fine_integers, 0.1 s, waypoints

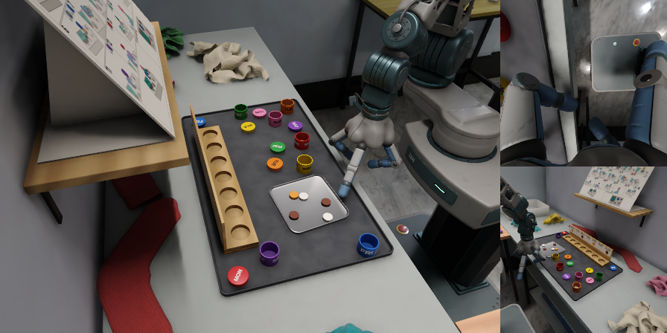R 298 -43 10, 3 2 -100, -67 75 0, 31, tips 0 -25 128, 124 0 138, 0 25 128, -124 0 138. Base. Camera 746 526 650, -20 -70 -69, -96 28 -1
29848,-4315,1001,-11062,29045,200,3077,0,-2513,12752,12403,0,13813,0,2465,12791,-12413,0,13804,0,0,0

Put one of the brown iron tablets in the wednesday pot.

33578,-2293,4001,-7898,29768,186,3088,0,-2506,12765,12407,0,13869,0,2475,12783,-12387,0,13832,44,0,0
